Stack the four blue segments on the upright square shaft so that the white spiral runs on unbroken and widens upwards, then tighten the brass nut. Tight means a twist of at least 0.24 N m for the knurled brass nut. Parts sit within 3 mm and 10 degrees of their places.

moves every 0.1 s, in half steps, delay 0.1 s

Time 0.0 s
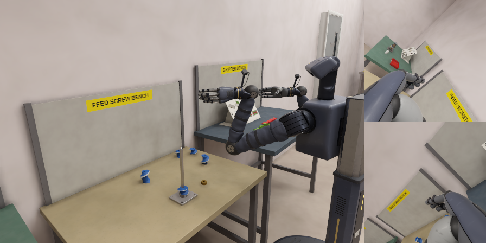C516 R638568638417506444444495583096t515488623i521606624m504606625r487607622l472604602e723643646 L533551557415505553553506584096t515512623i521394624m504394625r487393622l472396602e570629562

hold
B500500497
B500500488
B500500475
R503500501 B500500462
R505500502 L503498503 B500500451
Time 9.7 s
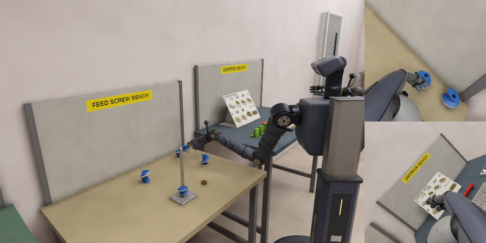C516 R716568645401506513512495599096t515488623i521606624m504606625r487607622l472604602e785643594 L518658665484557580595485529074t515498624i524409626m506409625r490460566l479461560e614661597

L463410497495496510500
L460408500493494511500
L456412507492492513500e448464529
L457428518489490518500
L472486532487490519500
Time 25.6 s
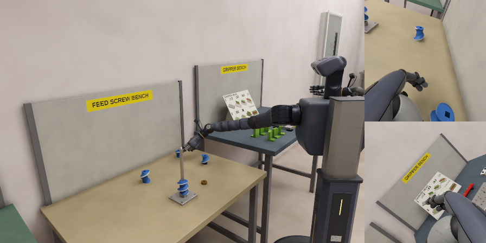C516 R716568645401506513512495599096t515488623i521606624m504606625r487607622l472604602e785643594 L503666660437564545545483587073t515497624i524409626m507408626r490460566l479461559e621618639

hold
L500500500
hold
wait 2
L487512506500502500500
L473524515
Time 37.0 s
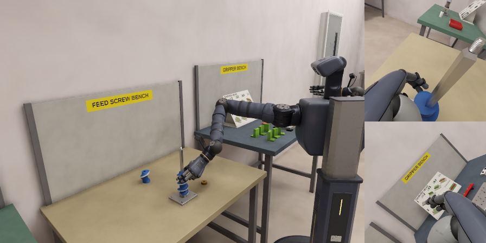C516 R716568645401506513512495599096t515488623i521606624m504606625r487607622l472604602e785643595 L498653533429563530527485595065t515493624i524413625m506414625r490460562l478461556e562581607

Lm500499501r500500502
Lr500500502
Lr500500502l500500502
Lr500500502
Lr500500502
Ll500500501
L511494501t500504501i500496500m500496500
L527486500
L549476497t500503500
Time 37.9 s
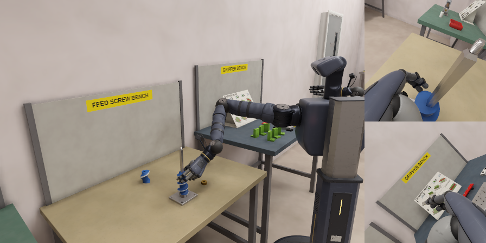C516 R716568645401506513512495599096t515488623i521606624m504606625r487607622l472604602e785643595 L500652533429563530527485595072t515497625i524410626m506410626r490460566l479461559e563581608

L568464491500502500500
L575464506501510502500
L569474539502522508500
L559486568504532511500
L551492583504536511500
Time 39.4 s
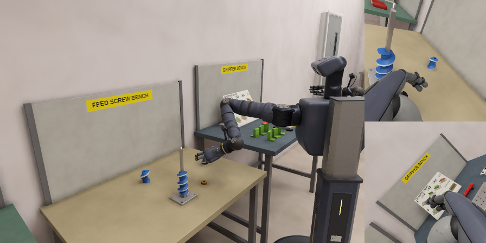C516 R716568645401506513512495599096t515488623i521606624m504606625r487607622l472604602e785643594 L529645577467555577589492544074t515497624i524409625m506409626r490460566l479461559e571584618

L497508539496528501500
L497506537497528499500
L494508535497528499500
L494508540496532499500
L493510544496534499500
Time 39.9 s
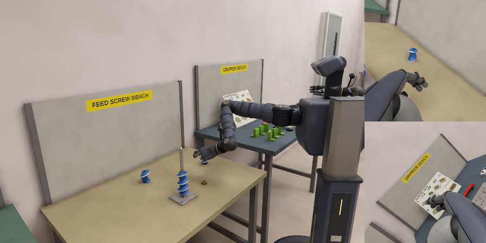C516 R716568645401506513512495599096t515488623i521606624m504606625r487607622l472604602e785643594 L529648588489557581598492519074t515497624i524409625m506409626r490460566l479461559e573587620

L492510547496536499500
L491512545496538499500
L491512545496538499500
L490512543496538499500
L490512543496538499500e494500494
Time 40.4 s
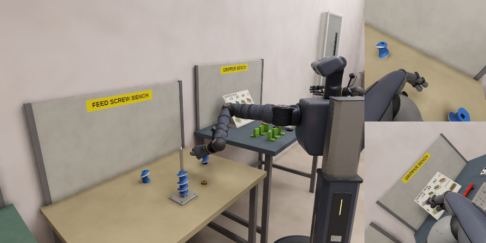C516 R716568645401506513512495599096t515488623i521606624m504606625r487607622l472604602e785643594 L527651600517561578598492485074t515497624i524409625m506409626r490460566l479461559e574592621

L490512541497538499500e486478488
L490510541497536499500e479468481
L490512541496536499500e483472480
L490512541496538499500e487486485
L490512541496538499500e491502490
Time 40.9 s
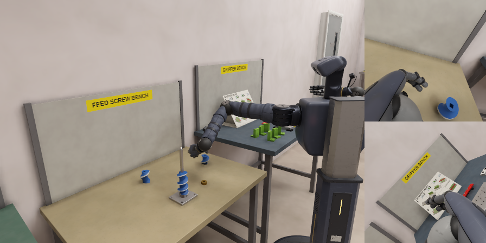C516 R716568645401506513512495599096t515488623i521606624m504606625r487607622l472604602e785643594 L526654611543563565587489452074t515497624i524409625m506409626r490460566l479461559e570587617

L489514539496536499500e493514490
L489514539496536499500e493520492
L489514539496538499500
L489514539497538497500
L489514539497536497500
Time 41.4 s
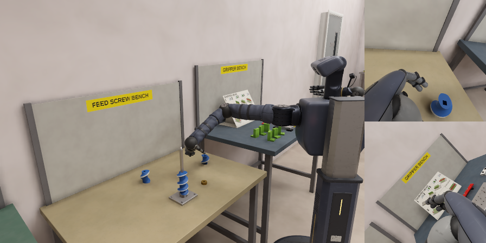C516 R716568645401506513512495599096t515488623i521606624m504606625r487607622l472604602e785643594 L524658620564564543565486425074t515497624i524409625m506409626r490460566l479461559e567592614

L490512537496536499500
L492512534496534499500
L493512531497528499500
L493508523500522500500
L496504514500514500500
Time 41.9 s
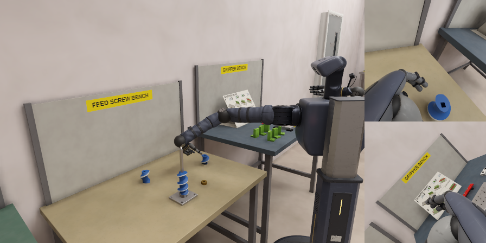C516 R716568645401506513512495599096t515488623i521606624m504606625r487607622l472604602e785643594 L522661628574563521541483410074t515497624i524409625m506409626r490460566l479461559e564597608

hold
hold
hold
L514512506
L529524512
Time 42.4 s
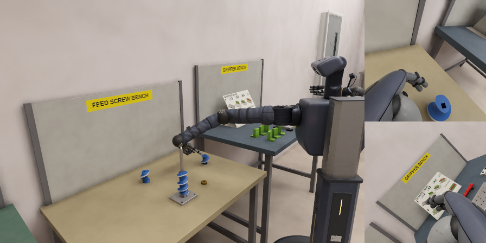C516 R716568645401506513512495599096t515488623i521606624m504606625r487607622l472604602e785643595 L523662629575563520539483409074t515497624i524409625m506409626r490460566l479461559e564598608

L541532519
L544536520
L541534519
L534528515
L523520514
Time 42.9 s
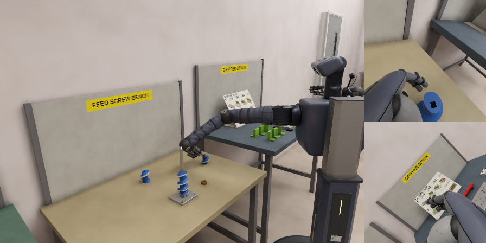C516 R716568645401506513512495599096t515488623i521606624m504606625r487607622l472604602e785643594 L533671634575563520539483409074t515497624i524409625m506409626r490460566l479461559e570600616

L514514512e507500508
L507508508e503496503
L503502503
hold
Lt500495500i500504500m500504500
Lt500487500i500512500m500512500
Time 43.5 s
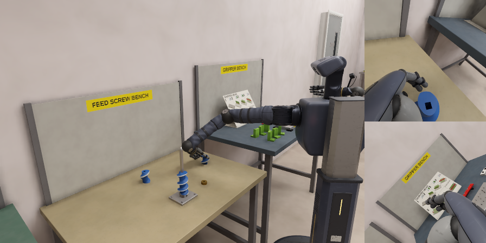C516 R716568645401506513512495599096t515488623i521606624m504606625r487607622l472604602e785643595 L535673635575563520539483409074t515497624i524409625m506409626r490460566l479461559e571600617

Lt500487500
Lt500488500i500511500m500512500
Lt500490500i500512500m500513500
Lt500491500i500512500m500513500
Lt500491500i500513500m500513500
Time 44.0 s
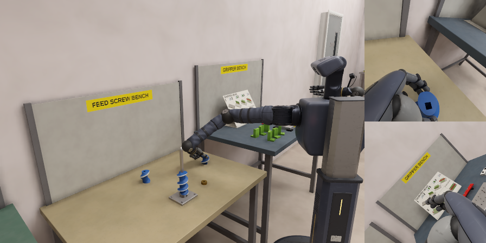C516 R716568645401506513512495599096t515488623i521606624m504606625r487607622l472604602e785643595 L535673636575563520539483409039t515481624i524426626m506427626r490460566l479461559e571600617

Lt501499499i500501499m500500499
Lt501495499i499503499m500498499r500500498l500499499
Lt502489498i498504498m500499498r500500497l501500497
Ll501499497
Lt501488498i499509498m500505499r500500497
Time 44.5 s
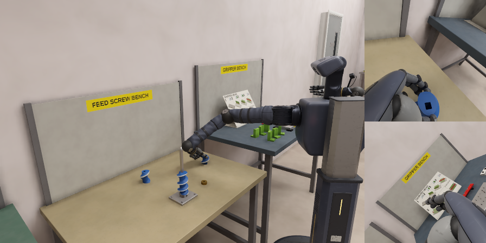C516 R716568645401506513512495599096t515488623i521606624m504606625r487607622l472604602e785643595 L535673636575563520539483409035t515479624i524427626m506432624r490460564l479461558e571600617

Li499510498r500500497l501500498
Ll500500498
Lt501491499i499509499m500502500r500500497l500500498
L500496500t501493499i499508499m500501500l500500498
L500476500r499499497l500499498
L499452498500498500500i499507499l500499498
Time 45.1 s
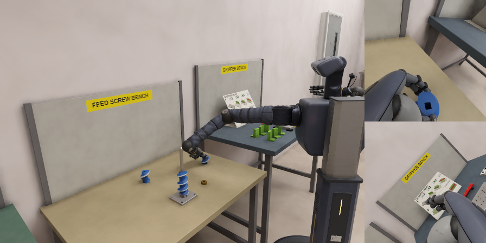C516 R716568645401506513512495599096t515488623i521606624m504606625r487607622l472604602e785643595 L535671636575564520539483409034t514480624i524427626m506433625r490460559l479460553e572599618

L498432488500490500500t502492499
L497420476500480500500
Re499500498 L496418468500470500500t502490498i499508498m500502499r500499499l500499499e508426512
L494424462500464500500t502489498i499509498m500503499e503412501
L495428458501462497500t502488498r500499499l500499499e503414495
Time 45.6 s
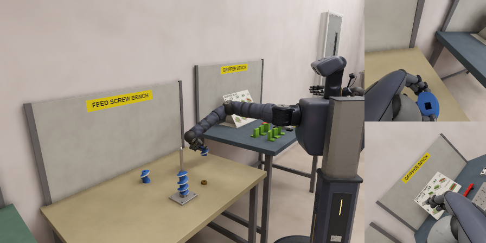C516 R716568645401505513512495599096t515488623i521606624m504606625r487607622l472604602e784643594 L533652630568564535557483420034t514479624i524428626m506433625r490458557l478458552e574582622

L495428456499464498500m500503499r500498499e507430496
L493428458500464500500e514432498
L494428460500462500500e516438497
L496428459499462498500e519448500
L495430458499462498500
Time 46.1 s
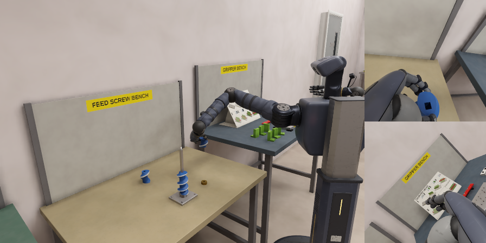C516 R716568645401505513512495599096t515488623i521606624m504606625r487607622l472604602e784643594 L531633619552564556581483445034t514479624i524428626m506433625r490457556l478458551e578565621

L496434459502464499500
L494436462502464499500
L494440462500462500500
L494444460500462500500
L496448461500462500500
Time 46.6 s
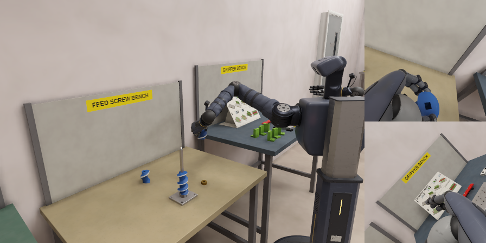C516 R716568645401506513512495599096t515488623i521606624m504606625r487607622l472604602e784643594 L529616609529564571596483476034t514479624i524428626m506433625r490457556l478458551e584558623

L494452462500462500500
L494458462500462500500
L494462462500464500500
L494466462500464500500
L492470463500462500500
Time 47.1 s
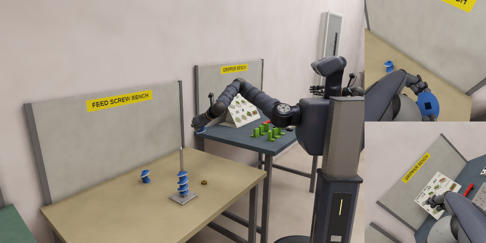C516 R716568645401506513512495599096t515488623i521606624m504606625r487607622l472604602e784643594 L526605599503564577598483510034t514479624i524428626m506434625r490457556l478458551e591554626

L492474463500462500500
L493478464500462500500
L493482464500462500500
L494486466500464500500
L495492470500468500500t503488498
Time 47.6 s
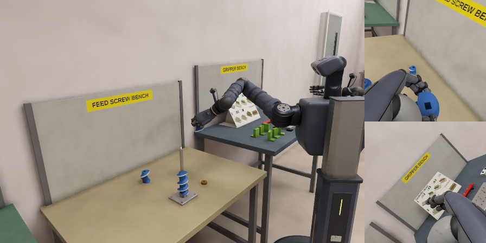C516 R716568645401506513512495599096t515488623i521606624m504606625r487607622l472604602e784643594 L523600589476563574589483543034t514479624i524428626m506434625r490457556l478458551e596555630

L494494473500470500500
L494496475500472500500
L494498475500472500500
L494500475500472500500
L494500475500472500500
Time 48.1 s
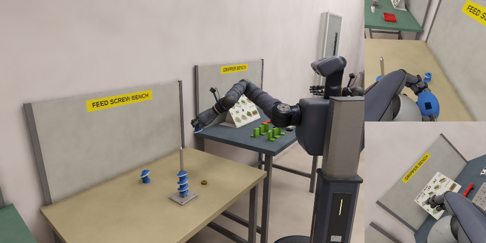C516 R716568645401506513512495599096t515488623i521606624m504606625r487607622l472604602e785643594 L521599582458563565574483565034t515479624i524428626m506434625r490457556l478458551e600558633

L493500471500468500500
L494500468500464500500
L494500466500462500500
L494498466500460500500
L494498466499460498500
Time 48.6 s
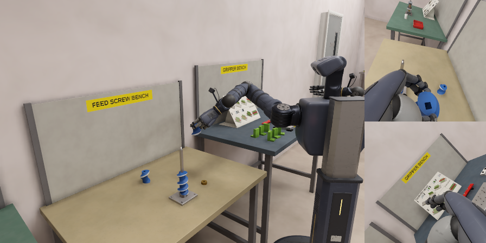C516 R716568645401506513512495599096t515488623i521606624m504606625r487607622l472604602e785643594 L518599573439563548549482585034t515479624i524428626m506434625r490457556l478458551e605562637

L494498466500462500500
L494498466500462500500
L494498466500462500500
L494500466500462500500e499526509
L494500466500462500500e492532507
